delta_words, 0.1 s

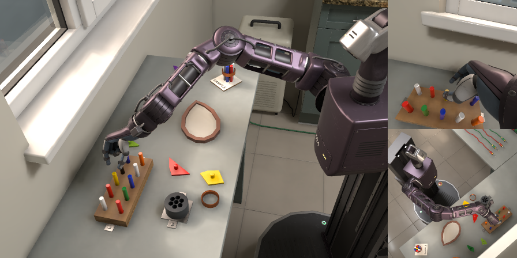R -252 761 659, -22 86 -46, -90 0 43, 13, tips 13 21 105, 13 57 106, 5 36 63, -8 34 56, -18 32 50. Base. Camera 874, -4 70 71, 100 5 0

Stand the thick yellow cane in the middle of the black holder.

R left 2 down 3 open 1t500500500i500500500m500500499r500500499l500500501 B500500500
